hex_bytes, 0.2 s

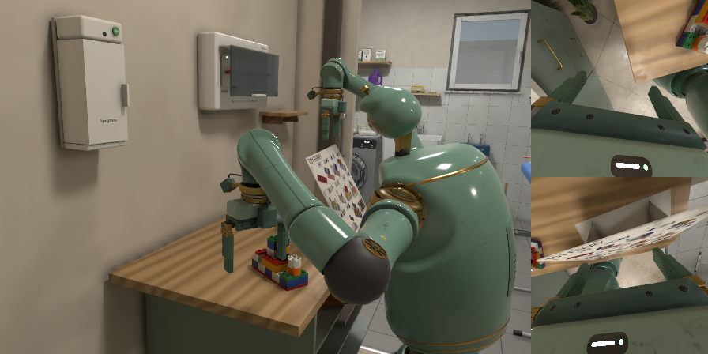R 227 133 1410, 1 100 0, 44 0 90, 110. L -11 317 756, 0 100 2, 84 -1 54, 110. Base. Camera 1276, 0 20 98, 100 -2 0

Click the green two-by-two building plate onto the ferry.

8008008008008008000006AA6BC88B800800800000800800800
